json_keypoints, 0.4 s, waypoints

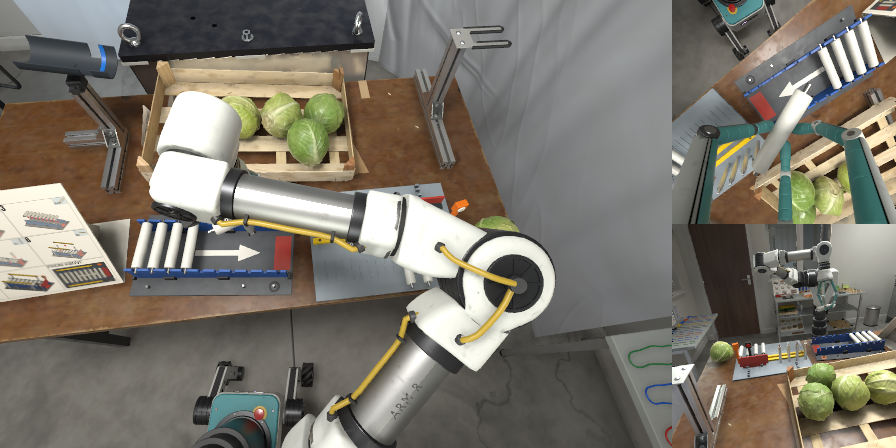R 512 -83 274, 12 8 -99, 85 50 15, 24, tips 0 -22 199, 14 10 198, -13 10 198. Base. Camera 227 -263 868, 41 -2 -91, 3 -100 3
{"arm": {"points": [497.5, -93.5, 392.3, 493.5, -94.5, 270.3, 531.2, -72.2, 277.0], "thumb": [0.0, -21.8, 198.9], "index": [13.5, 10.5, 197.7], "middle": [-13.3, 10.3, 197.8]}, "base": [0.0, 0.0, 0.000]}

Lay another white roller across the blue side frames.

{"arm": {"points": [503.7, -3.1, 362.3, 506.8, 4.0, 241.6, 523.9, 27.8, 247.2], "thumb": [0.0, -14.0, 196.9], "index": [9.4, 5.1, 196.3], "middle": [-9.3, 5.1, 196.4]}}
